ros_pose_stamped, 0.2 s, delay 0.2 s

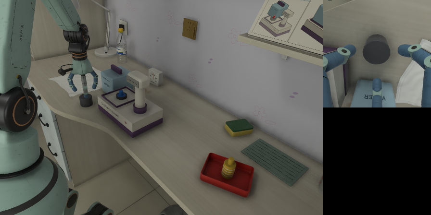R 356 110 74, -1 0 -100, 68 73 0, 78, tips 0 -47 147, 40 23 147, -41 23 147. Base. Camera -313 -579 587, 76 35 -55, 44 -90 4
pose: {position: {x: 0.3556, y: 0.1095, z: 0.0742}, orientation: {x: -0.366, y: -0.931, z: 0.000, w: 0.003}}
gripper: {position: 0.0775}
thumb: {thumb_x: 0.0000, thumb_y: -0.0469, thumb_z: 0.1466}
index: {index_x: 0.0403, index_y: 0.0231, index_z: 0.1466}
middle: {middle_x: -0.0406, middle_y: 0.0234, middle_z: 0.1466}
base: {forward: 0.0000, left: 0.0000, turn_left: 0.000}

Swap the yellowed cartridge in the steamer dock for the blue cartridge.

pose: {position: {x: 0.3543, y: 0.1097, z: 0.0698}, orientation: {x: -0.365, y: -0.931, z: -0.002, w: 0.004}}
gripper: {position: 0.0690}
thumb: {thumb_x: 0.0000, thumb_y: -0.0419, thumb_z: 0.1466}
index: {index_x: 0.0363, index_y: 0.0211, index_z: 0.1466}
middle: {middle_x: -0.0366, middle_y: 0.0214, middle_z: 0.1466}
base: {forward: -0.0001, left: 0.0002, turn_left: 0.000}
